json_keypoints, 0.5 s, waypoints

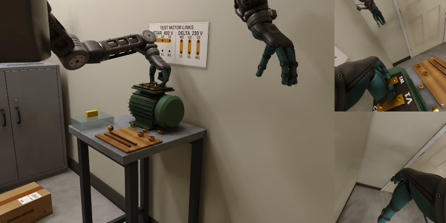R 629 -67 277, 3 3 -100, -7 -100 -3, 96, tips 15 -12 123, 21 106 124, 4 106 125, -13 107 122. L 541 451 167, -10 -10 -99, -35 94 -6, 6, tips 17 -31 106, 18 -59 109, 7 -45 63, -10 -43 55. Base. Camera 31 -580 370, 46 85 -26, 88 -47 2
{"right": {"points": [624.6, -70.6, 396.7, 632.7, -9.4, 278.6, 624.7, -125.0, 275.1], "thumb": [14.9, -12.0, 123.1], "index": [21.1, 105.6, 124.2], "middle": [3.9, 106.3, 125.3], "ring": [-12.6, 106.7, 121.6]}, "left": {"points": [553.0, 462.6, 285.7, 536.6, 462.9, 166.1, 545.6, 438.7, 167.6], "thumb": [17.1, -31.3, 106.4], "index": [18.2, -58.7, 109.2], "middle": [6.6, -45.5, 62.7], "ring": [-9.8, -43.3, 55.4]}, "base": [0.0, 0.0, 0.000]}

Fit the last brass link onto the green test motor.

{"right": {"points": [624.7, -70.4, 396.8, 632.7, -9.3, 278.6, 624.7, -124.9, 275.2]}, "left": {"points": [552.8, 462.6, 282.9, 537.5, 460.3, 163.5, 544.5, 441.6, 164.6], "thumb": [17.0, -33.9, 103.8], "index": [19.1, -53.0, 106.0], "middle": [6.6, -45.6, 62.7], "ring": [-9.8, -42.8, 55.8]}}
